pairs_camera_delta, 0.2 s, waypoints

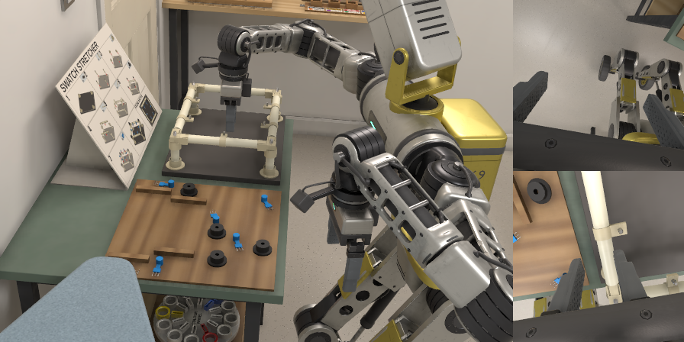R -62 -117 1617, -6 85 53, 4 -53 85, 35. L 139 145 1095, -5 85 53, -11 -53 84, 110. Base. Camera 920, 5 -85 -53

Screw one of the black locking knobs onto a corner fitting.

R: position x=-34 y=+20 z=-24 rotation rx=+1.1 ry=-12.9 rz=-8.6 grip=+8 | L: position x=+0 y=+0 z=+0 rotation rx=+0.0 ry=+0.0 rz=+0.0
